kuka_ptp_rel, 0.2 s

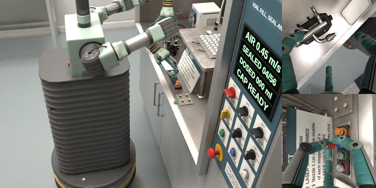R joints 109 -6 -123 110 -148 126 114, 488 -61 86, 57 -56 -60, -43 43 -80, 13, tips 0 -8 146, 15 7 147, -17 8 147. L joints 83 47 -62 82 -137 137 -121, 533 296 145, -7 -23 -97, -28 -93 24, 121, tips 0 68 147, 59 -34 147, -59 -34 147. Torso joints 252. Base. Camera -28 -1459 1093, 18 76 -62, 98 -22 1

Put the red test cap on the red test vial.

R: PTP_REL {A1 -0.09, A2 -6.52, A3 -3.65, A4 -1.35, A5 -3.37, A6 0.70, A7 0.84}
R: GRIP(0.0)
